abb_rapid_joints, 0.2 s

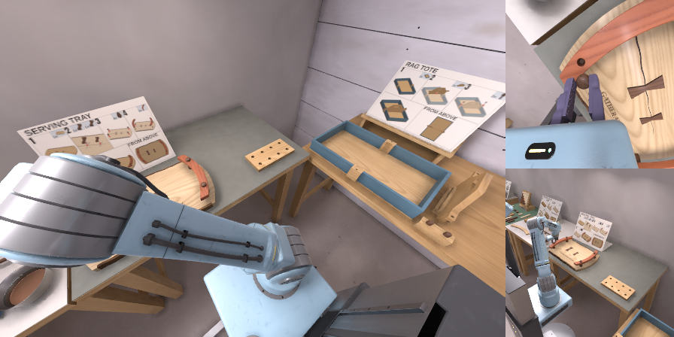R joints -67 36 -32 96 32 50 104, 450 439 111, 9 34 -94, 96 -28 0, 20. Torso joints 480. Base. Camera 4 139 616, 54 -39 -75, -58 -81 0
MoveAbsJ [-66.8,36.0,-32.2,96.2,32.2,49.7,104.3], vmax, fine, tool0;
g_MoveTo 20.4;
Set_torso [480.2];
Set_base [0.0,0.0,0.0];

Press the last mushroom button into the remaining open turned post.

MoveAbsJ [-66.8,36.4,-32.2,95.7,32.2,49.9,104.5], vmax, fine, tool0;
g_MoveTo 0.3;
Set_base [0.0,0.2,0.0];
